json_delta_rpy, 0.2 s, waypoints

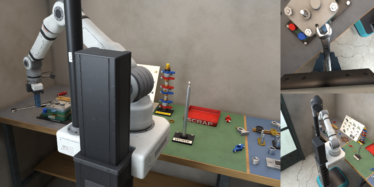R 161 602 924, -1 0 -100, -52 -85 1, 18. Base. Camera -737 -375 1459, 86 38 -35, 41 -91 3

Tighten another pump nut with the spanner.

{"arm": {"position": {"x": -4.8, "y": 35.9, "z": -4.4}, "rotation": {"roll": 0.2, "pitch": 0.0, "yaw": -0.1}, "grip": 0.00}}
